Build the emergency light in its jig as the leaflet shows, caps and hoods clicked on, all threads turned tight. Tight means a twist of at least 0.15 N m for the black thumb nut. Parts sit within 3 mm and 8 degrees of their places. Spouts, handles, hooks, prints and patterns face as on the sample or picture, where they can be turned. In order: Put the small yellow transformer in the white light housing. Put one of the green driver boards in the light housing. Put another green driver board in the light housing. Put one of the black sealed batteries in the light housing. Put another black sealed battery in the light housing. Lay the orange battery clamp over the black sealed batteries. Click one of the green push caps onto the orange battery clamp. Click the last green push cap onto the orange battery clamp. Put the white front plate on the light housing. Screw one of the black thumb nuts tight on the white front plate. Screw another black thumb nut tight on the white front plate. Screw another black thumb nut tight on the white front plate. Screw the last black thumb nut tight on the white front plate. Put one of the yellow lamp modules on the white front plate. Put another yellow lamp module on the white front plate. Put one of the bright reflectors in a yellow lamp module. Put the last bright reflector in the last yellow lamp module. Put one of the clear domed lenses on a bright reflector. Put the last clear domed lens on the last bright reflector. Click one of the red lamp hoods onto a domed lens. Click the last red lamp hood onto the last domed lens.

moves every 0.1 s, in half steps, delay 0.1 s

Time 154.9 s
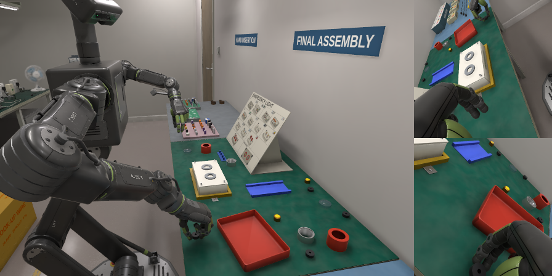C522 R490629395499600500592501540016t515529624i524560625m507559625r491540564l479539558e438540328 L464602545501600500458501591061t515491625i523415626m506416625r490460566l478461560e387538592

R499448578500478500500t501510498i499494499r500500497
R502466597500476500500t501510498m499496499r500500497l501501498
R506480607500476500500i499493498m499496498l500500498
R505488609502476501500r499500497l500500498
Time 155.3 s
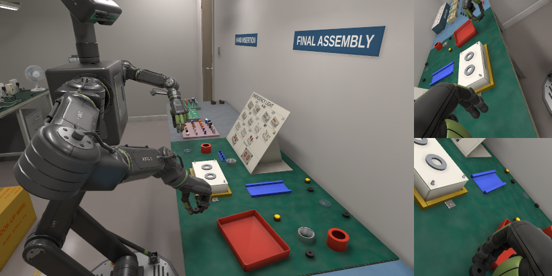C522 R490621414499600500583501555015t515529624i524560626m506559625r491540561l479540555e451542333 L464602545501600500458501591061t515491625i523415626m506416625r490460566l478461560e387538592

R497492608502476501500t501511497l500500498
R489492606500476500500r500501497l500501498e601522568
R485490607500476500500t501512497l500501498e599516578
R485488607501476498500r500501498l500501498e592514585
